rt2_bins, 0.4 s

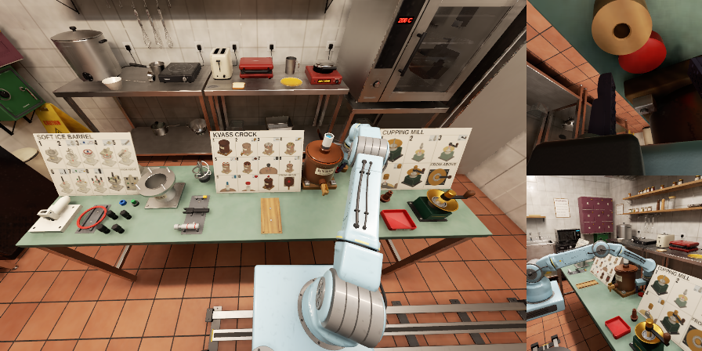R 713 -232 46, 5 17 -98, -97 25 0, 60. Base. Head 0 49. Camera 18 185 722, 66 0 -75, 0 -100 0

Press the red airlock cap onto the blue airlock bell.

0 128 131 111 128 128 128 42 128 128 128 128 128
